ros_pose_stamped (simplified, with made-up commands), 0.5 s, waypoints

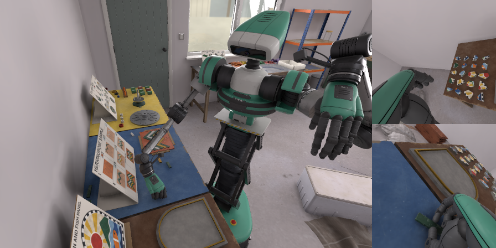R 513 -175 1, -3 0 -100, 20 98 0, 3, tips 18 33 106, 18 59 108, 6 43 67, -10 40 59, -21 40 54. L 445 318 564, 0 0 -100, -98 -19 0, 96, tips 15 12 123, 21 -106 124, 4 -106 125, -13 -107 122, -28 -104 102. Base. Camera 942 268 837, -69 -48 -55, -58 81 3
right_pose: {position: {x: 0.5132, y: -0.1752, z: 0.0008}, orientation: {x: -0.100, y: -0.995, z: -0.001, w: 0.017}}
right_gripper: {position: 0.0029}
right_thumb: {thumb_x: 0.0179, thumb_y: 0.0332, thumb_z: 0.1063}
right_index: {index_x: 0.0184, index_y: 0.0588, index_z: 0.1084}
right_middle: {middle_x: 0.0062, middle_y: 0.0434, middle_z: 0.0672}
right_ring: {ring_x: -0.0095, ring_y: 0.0400, ring_z: 0.0593}
right_little: {little_x: -0.0209, little_y: 0.0399, little_z: 0.0536}
left_pose: {position: {x: 0.4450, y: 0.3181, z: 0.5639}, orientation: {x: 0.773, y: -0.635, z: 0.000, w: 0.001}}
left_gripper: {position: 0.0960}
left_thumb: {thumb_x: 0.0151, thumb_y: 0.0120, thumb_z: 0.1231}
left_index: {index_x: 0.0211, index_y: -0.1057, index_z: 0.1242}
left_middle: {middle_x: 0.0040, middle_y: -0.1062, middle_z: 0.1253}
left_ring: {ring_x: -0.0125, ring_y: -0.1069, ring_z: 0.1215}
left_little: {little_x: -0.0281, little_y: -0.1044, little_z: 0.1022}
base: {forward: 0.0000, left: 0.0000, turn_left: 0.000}

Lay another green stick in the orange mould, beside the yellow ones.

right_pose: {position: {x: 0.5085, y: -0.1796, z: 0.0205}, orientation: {x: -0.109, y: -0.994, z: -0.003, w: 0.018}}
right_gripper: {position: 0.0000}
right_thumb: {thumb_x: 0.0187, thumb_y: 0.0379, thumb_z: 0.1041}
right_index: {index_x: 0.0193, index_y: 0.0528, index_z: 0.1056}
right_middle: {middle_x: 0.0062, middle_y: 0.0444, middle_z: 0.0632}
right_ring: {ring_x: -0.0105, ring_y: 0.0417, ring_z: 0.0563}
right_little: {little_x: -0.0209, little_y: 0.0404, little_z: 0.0516}
left_pose: {position: {x: 0.4451, y: 0.3179, z: 0.5639}, orientation: {x: 0.772, y: -0.635, z: 0.000, w: 0.001}}
